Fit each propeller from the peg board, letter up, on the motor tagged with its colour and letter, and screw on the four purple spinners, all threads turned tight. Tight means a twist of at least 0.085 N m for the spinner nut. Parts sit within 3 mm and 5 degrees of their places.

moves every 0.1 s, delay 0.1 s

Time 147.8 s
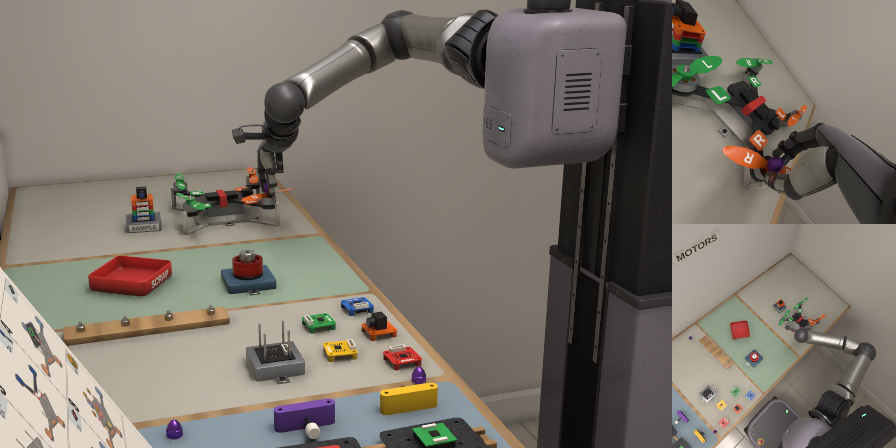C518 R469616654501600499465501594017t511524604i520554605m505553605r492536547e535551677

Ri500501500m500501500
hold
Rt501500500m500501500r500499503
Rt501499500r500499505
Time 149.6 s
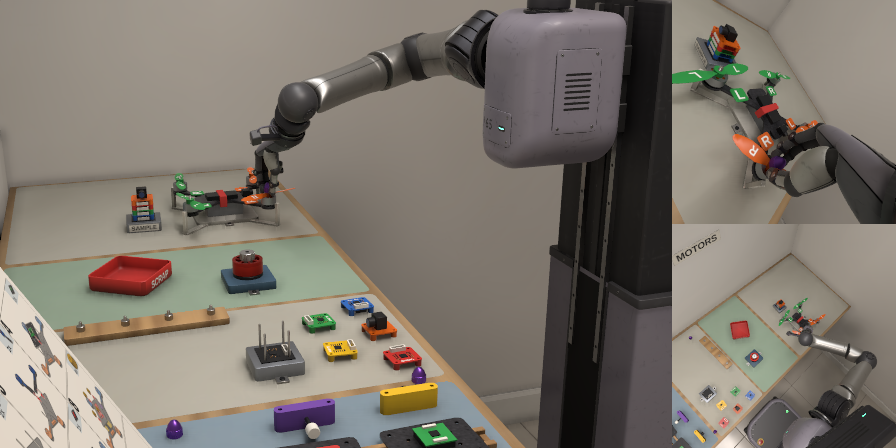C518 R469616654500600500451500587009t512529603i521551605m505551604r492534553e540557678

R498498500501570500500i496485494r500500498
R498498499501562500500t506519492i496487495m501491496r500500498
R499498498501541500500t509522490i496487495m501490495r500500498
Rt511522490r500500498
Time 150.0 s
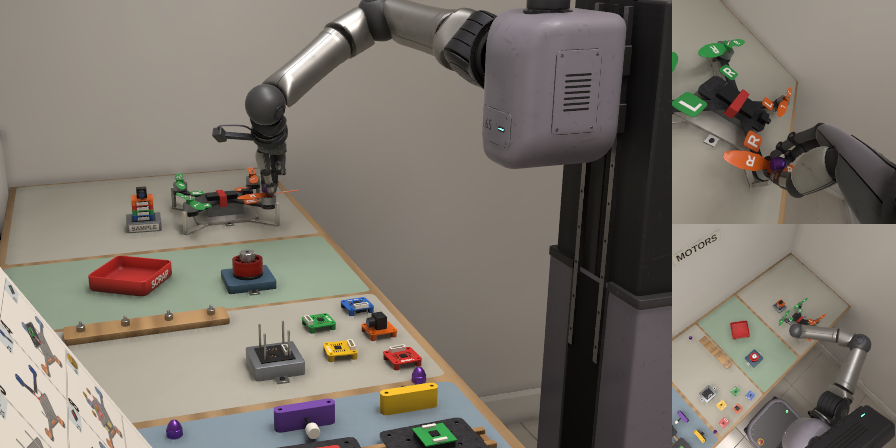C518 R469616654500600500514500599006t507530603i521549605m504549604r492534551e520537669

Rt512522490i496486494r500500498
Rt513521491r500501498
hold
Rt514522490i497485493
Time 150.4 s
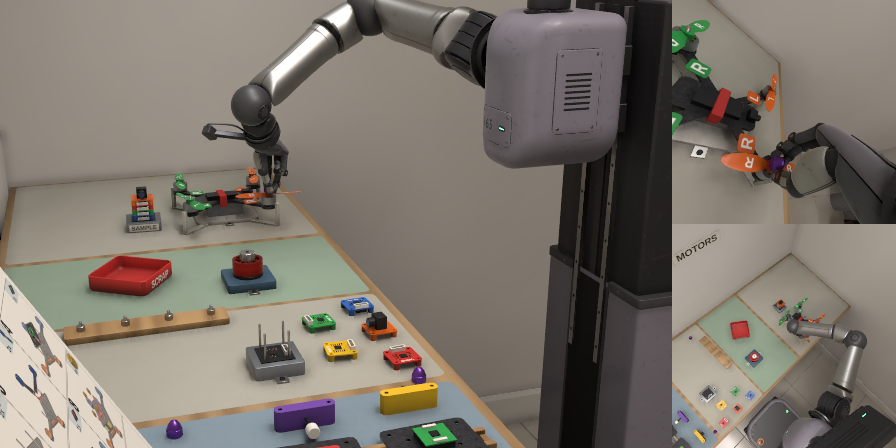C518 R469616654500600500531500595006t506531602i521550605m505549604r492534548e517535665

Rt514521491i497485494m499492496r500501499
Rt507510497i498492498m500496499
R498499500t499500500i499500500m500501500r500499500
R499499501t499498500i499501500m500502500r500499501
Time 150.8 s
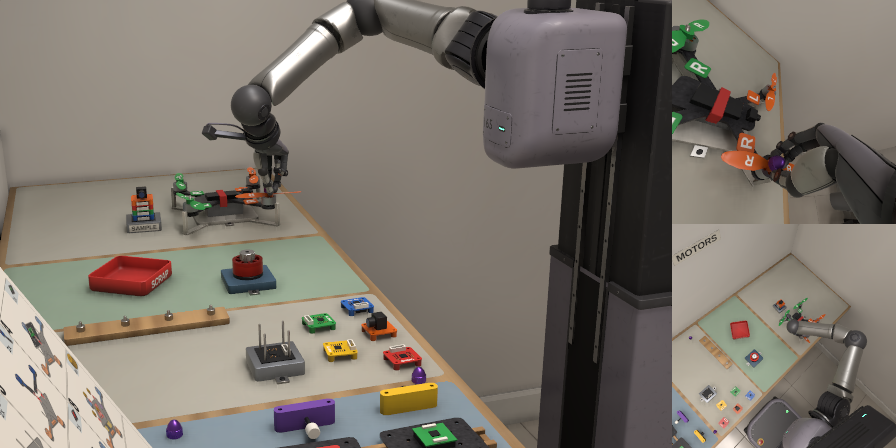C518 R469616654500600500531500595006t507531603i521551606m505549604r492535547e517535665

Rt500497500i499502500m500502500
R500499501500496500500t501496500i499503500m500503500e505505505
R500499500500491500500i500503500
R501499500500476500500m500502500
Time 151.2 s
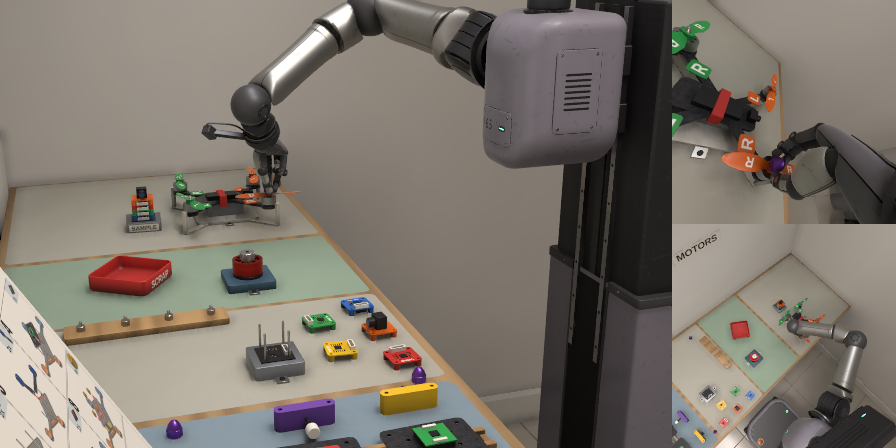C518 R469616654500600500530500595013t506527603i520554606m505552604r492534548e517536666

R501499500500458500500
R502499500500443500500t501499500m501500500r500500501
R501500497499436500500m500499500e567566536
R501500497500444501500
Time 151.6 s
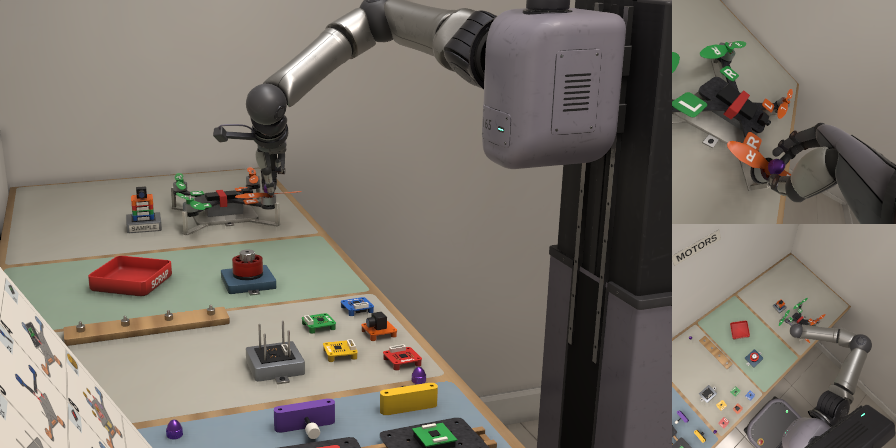C518 R469616655501600500494500600018t506524603i521556606m505554604r492534548e525540672

R500499498501463501500t501500500m499500500r500500501
Rt502500500m500501500r500499503
Rt503499501r500499504
Rt504499501m500502500r500500504
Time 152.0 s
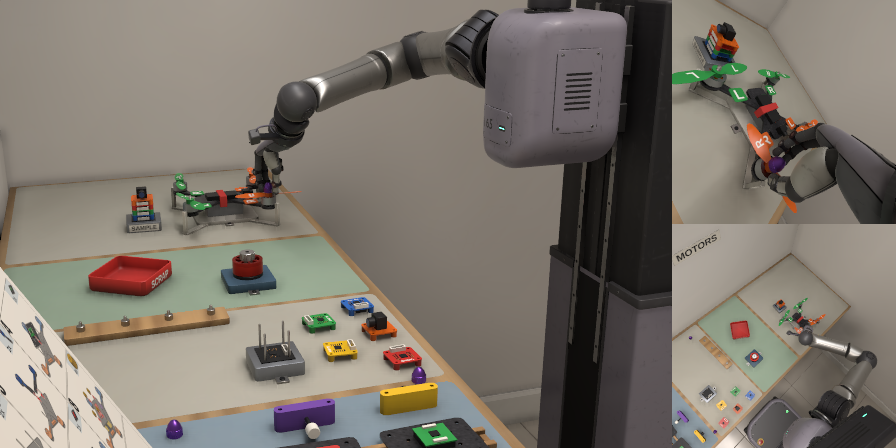C518 R469616654500600500448501586018t508524603i521556606m505553604r492534550e541558678

Rr500500503
Ri499500500m500501501r500500502
Rt501500501r500500502
hold
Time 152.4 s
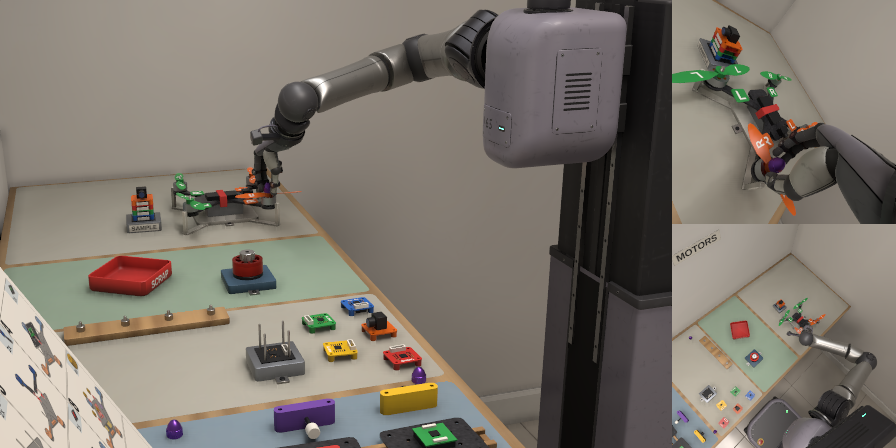C518 R469616654500600500447500585020t512523604i520556606m505556605r492534555e542559679

hold
Rt501500500
Rt501506500i500493500m500495500
R500498498
R501498498t500506500i500493500m500495500
R501498497t500506498i500495498m500498499
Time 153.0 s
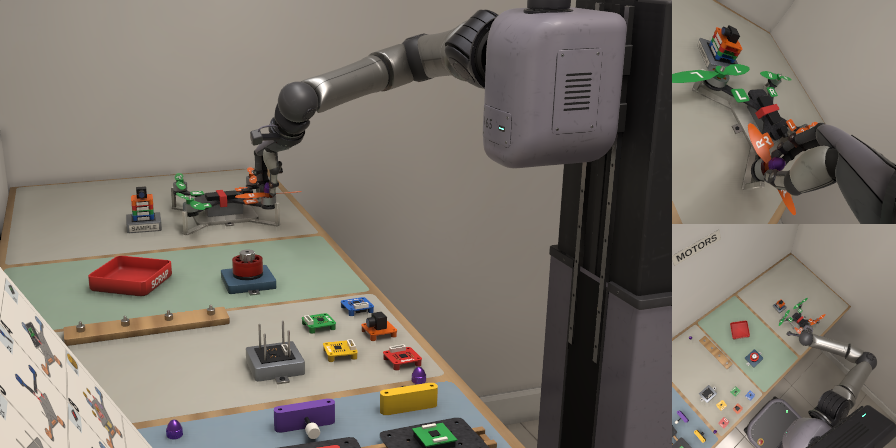C518 R469616654500600500447500585013t513526605i520552606m505552606r492534555e542559679

Rt502517494i498490496m500493497r500500498
Rt503527488i497485494m499488494
R500499497500512500500t503524489i497485494r500500497
R500499498500533500500t502520492i498487495m500491495e457450489
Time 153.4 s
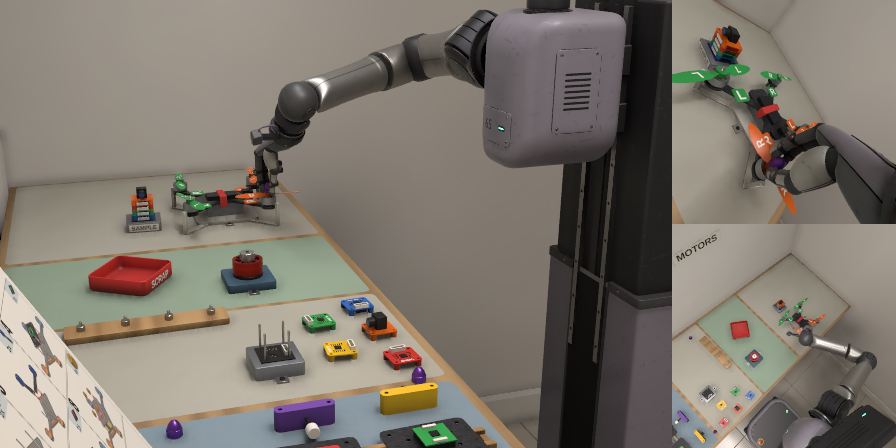C518 R469616654500600500449500586009t513529604i520551606m504550605r492534553e541558678

R499499499500554500500t502520491i498485494m500490495r500500498e435432473
R498498500501569501500t504523490i497484493m500488494r500500498
R498498499502568501500t506526488i496484493m500488494r500500498
R499498498501548501500t509528486r500500498
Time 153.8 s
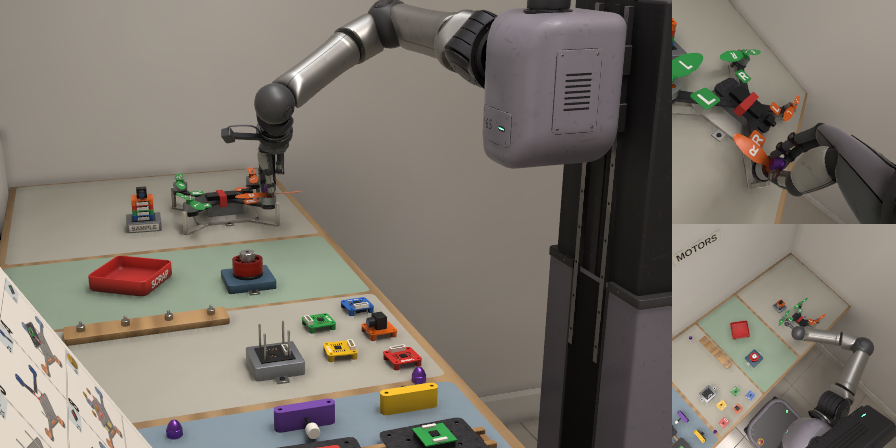C518 R469616654500600499499501600007t507529604i521549605m504549604r492534551e526542673

R500498498501527500500t512526488i497487495r500500498
Rt514526488m499487494r500500498
Rt515527487i497485493m499487493r500501498
Rt515525488m499489494
